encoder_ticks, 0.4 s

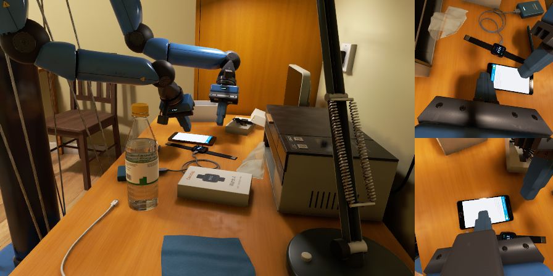R joints -45 8 74 22 -54 -63, 391 192 52, 12 56 -82, 97 10 21, 0. L joints 21 12 73 34 -94 75, 487 243 70, 6 -57 -82, -99 -11 0, 0. Torso joints 753. Base. Camera 745 -676 351, -29 90 -34, 95 32 4
1536,2144,2890,2303,1434,1331,0,2291,2183,2876,2430,974,2896,0,753,0,0,2048

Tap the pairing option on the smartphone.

1487,2095,2919,2281,1470,1378,0,2291,2184,2875,2430,974,2896,0,753,0,0,2048
